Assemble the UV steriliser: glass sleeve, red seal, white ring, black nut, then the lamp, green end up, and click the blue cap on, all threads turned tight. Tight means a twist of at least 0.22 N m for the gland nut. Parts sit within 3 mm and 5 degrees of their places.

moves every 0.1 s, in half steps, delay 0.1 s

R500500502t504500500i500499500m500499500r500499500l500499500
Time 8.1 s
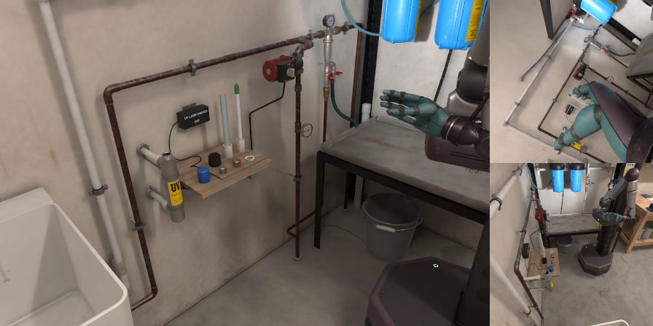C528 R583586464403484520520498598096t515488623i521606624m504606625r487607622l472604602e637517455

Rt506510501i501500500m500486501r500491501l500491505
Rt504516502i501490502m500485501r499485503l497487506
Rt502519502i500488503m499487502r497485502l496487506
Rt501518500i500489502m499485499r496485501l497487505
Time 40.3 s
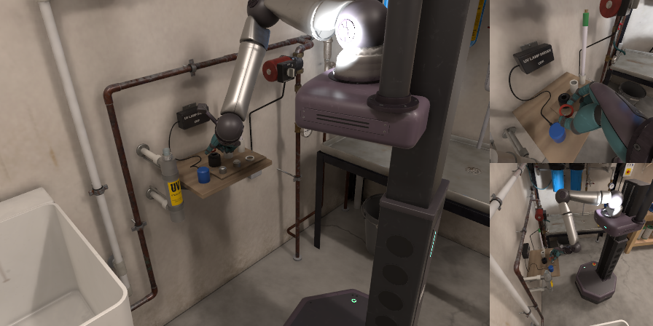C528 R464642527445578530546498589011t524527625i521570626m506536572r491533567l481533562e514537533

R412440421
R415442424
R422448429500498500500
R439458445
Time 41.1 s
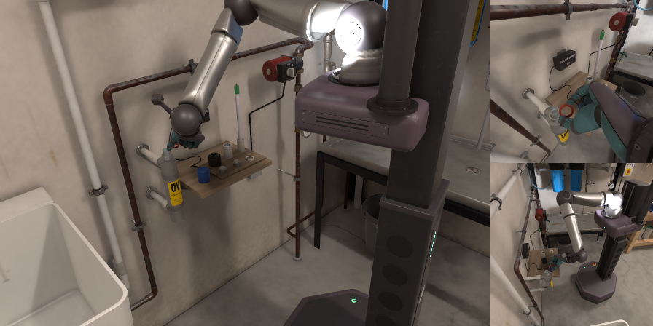C528 R441627507445578530545497589011t524527625i521570626m506536572r491533567l481533562e499532519

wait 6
R502500501
hold
hold
hold
R497504505506500509500
R490510509510500516500
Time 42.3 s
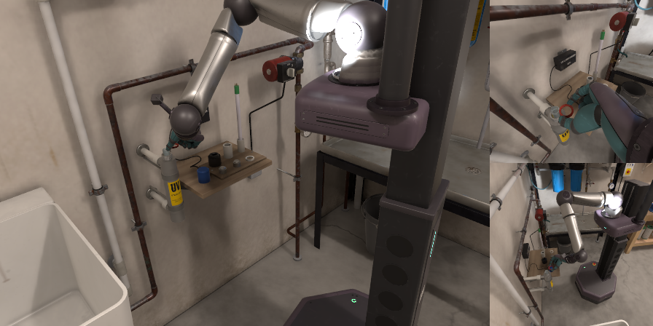C528 R441627507445578530544497590011t524527625i521570626m506536572r491533567l481533562e498532518

R483518513515500525500
R477520516516500529500e484542485
R479518516516500529500e486544487
R484516512512500524500
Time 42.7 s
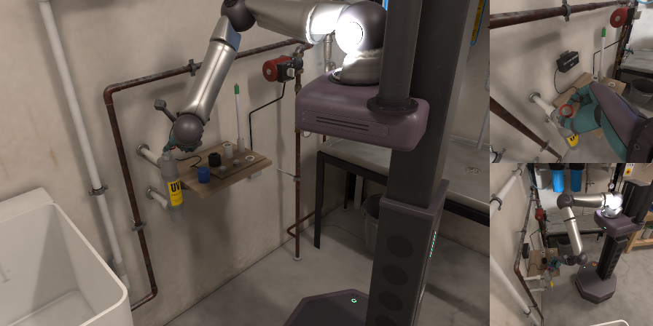C528 R437629509436568535545496589011t524527625i521570626m506536572r491533567l481533562e496537516

R489512507508500515500
R491506506
R495502503500500500500
R497500503497500497500
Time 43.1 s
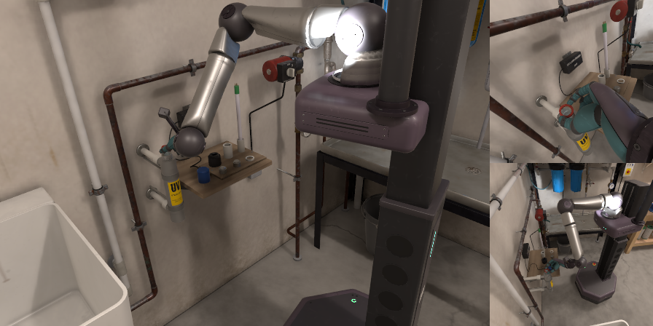C528 R434631511429558539545496589011t524527625i521570626m506536572r491533567l481533562e494542515

R499500502492500485500
R499500502487500474500
R499500502484500467500
R500502502484500467500
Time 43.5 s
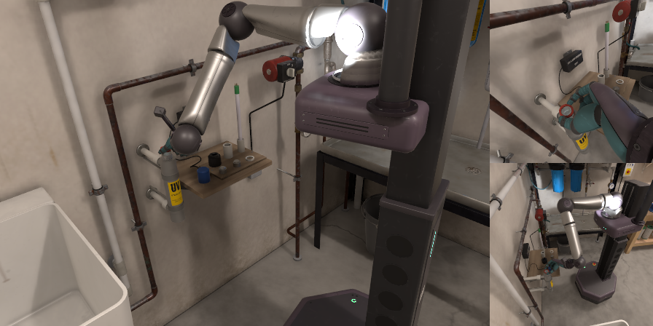C528 R433632511433565537545496589011t524527625i521570626m506536572r491533567l481533562e495540515

R500506500488500476500
R502510500494500485500
R502508500
R502506500
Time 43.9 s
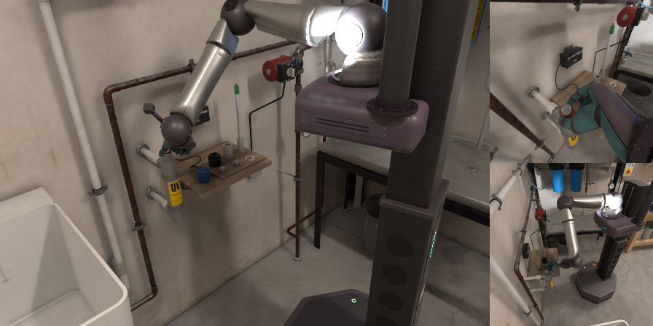C528 R433634511445577531545496589011t524527625i521570626m506536572r491533567l481533562e496538516

R502504501
hold
hold
hold
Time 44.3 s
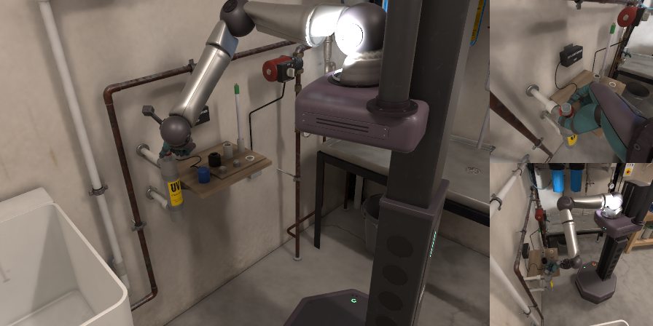C528 R433635511446578531544495589011t524528625i521570626m506536572r491533567l481533562e495539516

Rt497500499
Rt496496500i499500500
Rt495485502i499514502m500502501r499502500l501501500
Rt495472500i498527500m501505501r499503499l500502499
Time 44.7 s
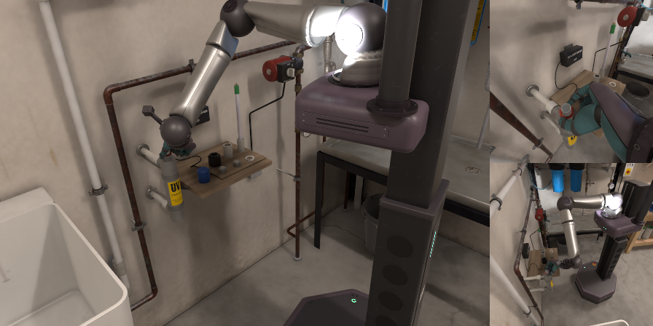C528 R433635511446578531544495589014t521524625i520571626m506536572r491533567l481533562e495539516

Rt495468498i495529498m501505501r499503500
Rt497475496i496522496m500505501r499505500l499503498
Rt498487497i497511497m500504502l500502499
Rr500504500
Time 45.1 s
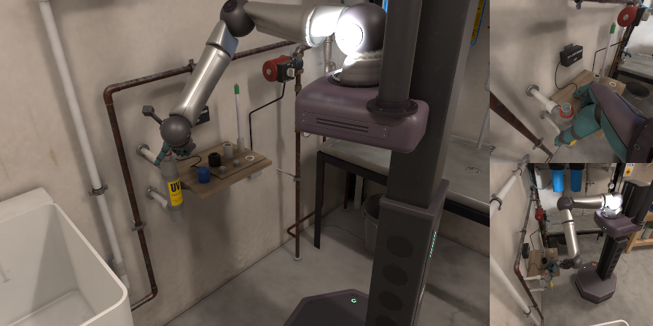C528 R433635511446578531544495589067t516491624i516604625m506542573r490537566l479536561e495539516

Rm500501501l500501500
Rt500499500r500501500l500501500
R506496499t500510501i500494501l499502499
R515482494t500516501i500489502
R526466489500500498500t500514501i500486501
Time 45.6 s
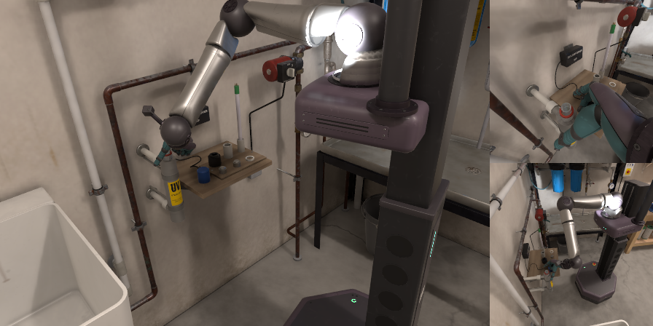C528 R433635511446578531544495589070t515489623i515604624m506544575r490540566l479538560e495539516

R543454489497498497500i500487494
R559456498496498493500i500489489
R578480524495494487500t500500497i501488483
R591508549491492480500t500505494i501491488
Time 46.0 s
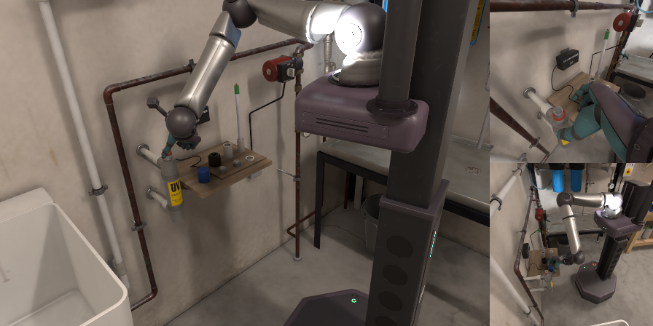C528 R440628509447579530544495590045t515504625i515585620m506544575r490540566l478539560e498532518

R597530566487490474500t500510486i500497493e571478561
R598536572487488472500t500511484i500498499e577480561
R600538572487488472500t500508490i500499499
R600536572487488472500t500502504i501493498m500500498r500500499l501500499
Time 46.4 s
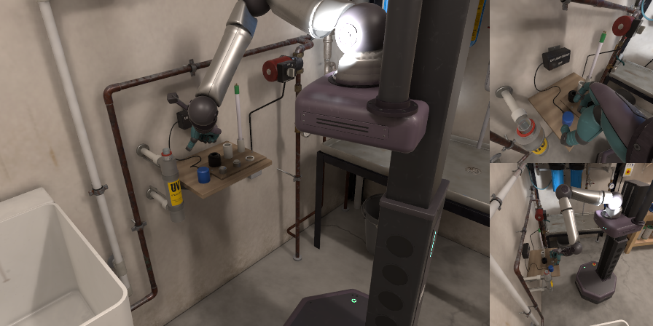C528 R456632519457588522538495593031t516514613i516577608m506544575r490540566l478539560e510527528

R598536572489490472500t500497503i500499500m500500499r500501500l501500500
R598538570489490472500t499500499i500498500e566484535
R593540574489490472500t500509494i501494499m500500498r500500498l500500498e566490533
R589546577487488472500t501502494i500502500m500500501r500499500l500500501
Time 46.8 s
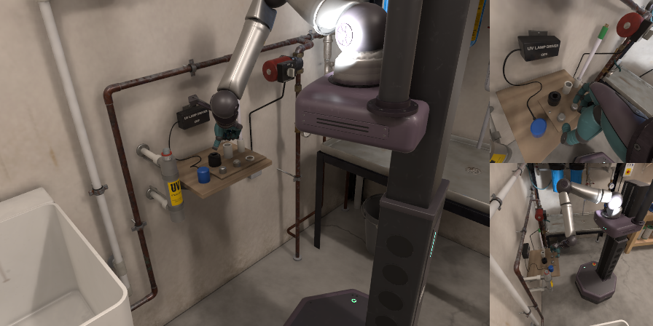C528 R474639532472595512530497595029t516515612i516574607m506544573r490541566l479539559e522524536

R579552583489488472500t501500496r500500501l500500501
R567558586489490474500l500500501
R554562585492492475500
R545560580495492479500e518532514
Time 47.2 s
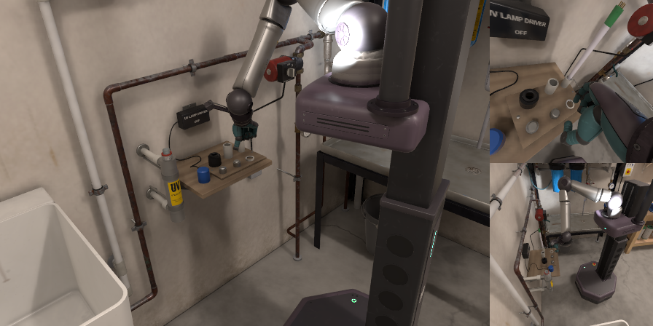C528 R489649546488599504523499597026t516518606i517575607m506544574r490540566l479539560e531524540

R532548562496494484500
R523534544498496490500
R512518524499498494500
R507508511
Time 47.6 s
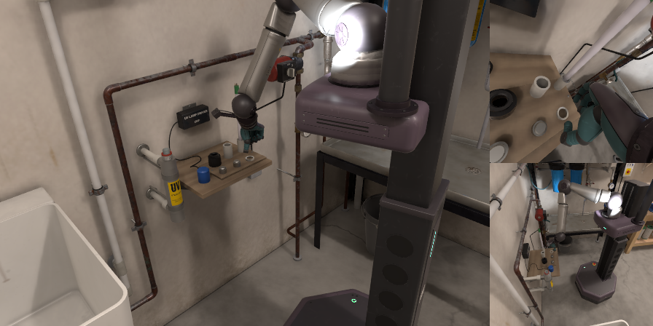C528 R495658558498600500519500598027t516518606i516575607m506544574r490540566l479539560e534529542

hold
hold
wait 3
R500498498
R499498496
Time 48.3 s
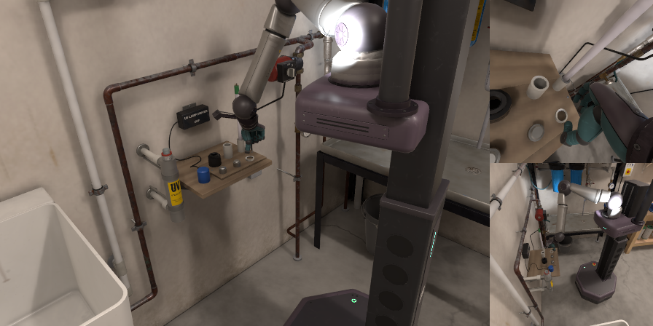C528 R496659559500600500519500598027t516518606i516575607m506544574r490540566l479539560e534530542

hold
hold
hold
R500518498
R500538498
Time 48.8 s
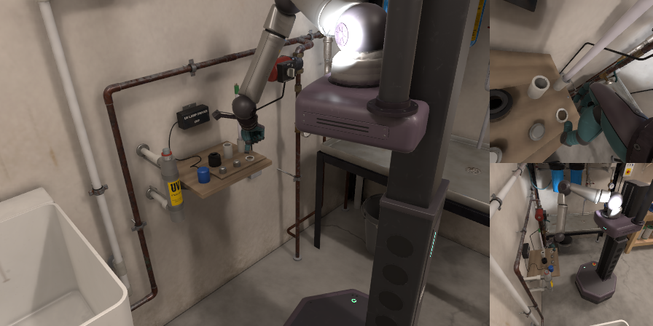C528 R496659559500600500519500598027t516518606i516575607m506544574r490540566l479539560e534530542

R499550496500498500500
R501548496
R501536498
R502526500
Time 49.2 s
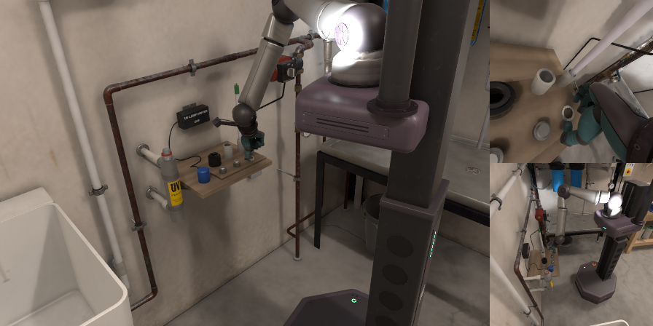C528 R496667559500600500518500598027t516518606i516575607m506544574r490540566l479539560e532536542

R502514500
hold
R501502498
hold
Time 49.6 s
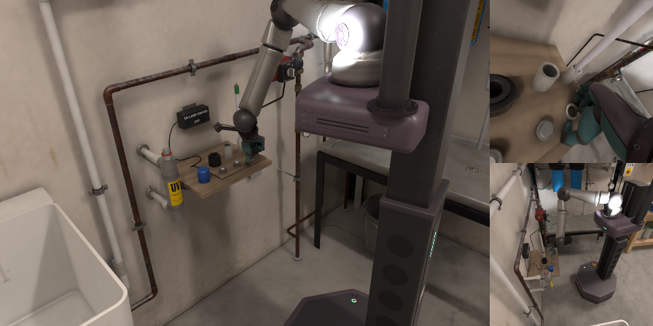C528 R496670559500600500518500598027t516518606i517575607m506544574r490540566l479539560e531539542

hold
Rt500504500i500496501
hold
Rt500504500i500496501
R501502498500500500500t501503500i501495500
hold
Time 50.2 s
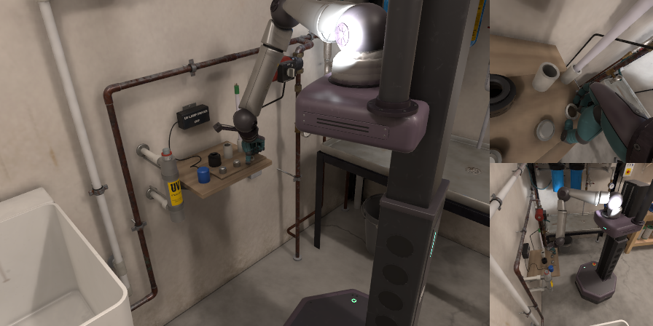C528 R496670559500600500518500598021t516521606i517572607m506544574r490540566l479539560e531539542

Rt500498500i500495500
Rt499496500i500496501
Rt500499500i500500501r500500499
Rt500504499i500498499m500500498r500500497l500500498
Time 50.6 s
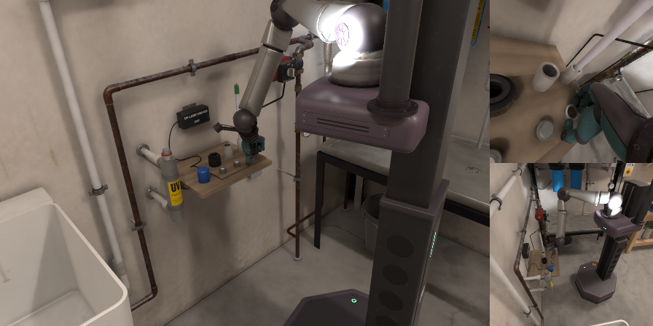C528 R496670559500600500518500598019t516521606i517567607m506544574r490540566l479539560e531540542

Rt500506499m500500497l501500497
R500496498t500505499i500497499m500500497r500500497
R500488498m500500497r500500497l501501497
R500482498i501496499m500500497r500500497
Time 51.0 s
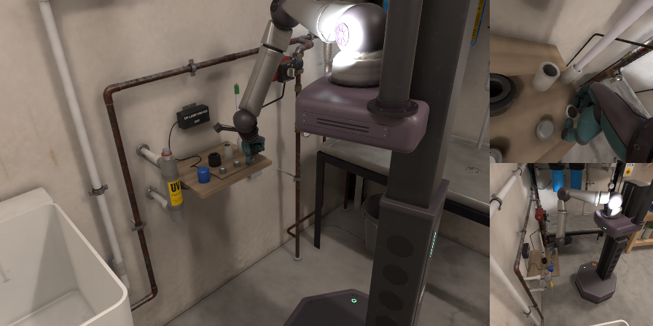C528 R496670559500600500518500598017t516524606i517568607m506544572r490540563l479539557e531540542

R502478500i501495499m500500497r500500497l500500498
R501474498m500500497r500500497l500500498
R499466496e506476500
R486458485t500502499i500496498m500500497r499501498l500501498e501470498
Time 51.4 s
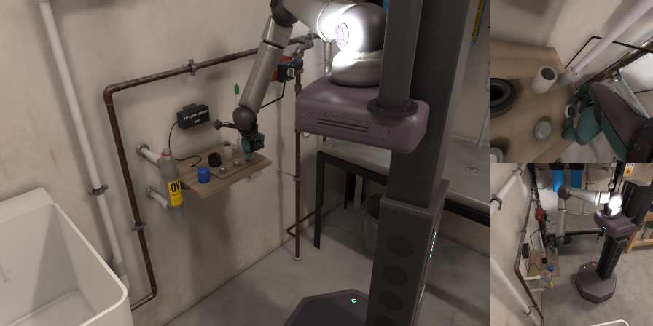C528 R496667559500600500518500598016t517525606i517568608m506544568r491540560l479540554e531536542

R466448469e487464491
R444440450e471462483
R426432436498500500500i501495498m500501499r500501499
R418430428
